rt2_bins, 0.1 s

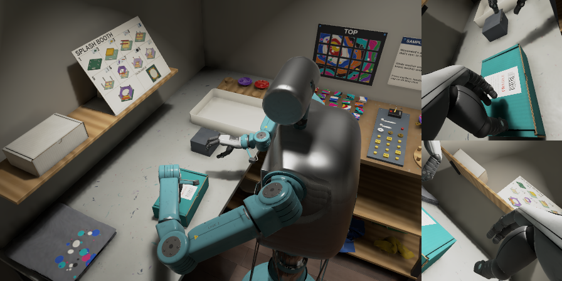R 401 -181 159, 65 11 -75, 74 13 66, 45, tips 15 17 125, 21 77 125, 4 77 126. L 450 80 144, -4 8 -100, -49 87 9, 39, tips 14 -20 125, 21 -76 125, 3 -73 126. Base. Camera -17 822 1129, 30 -71 -64, -93 -36 -5

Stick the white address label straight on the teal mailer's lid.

0 130 120 130 127 132 134 132 128 128 128 128 128 128 128 128 128 130 147 134 126 127 130 128 128 128 128 128 128 128 128 128 128 128 128 128
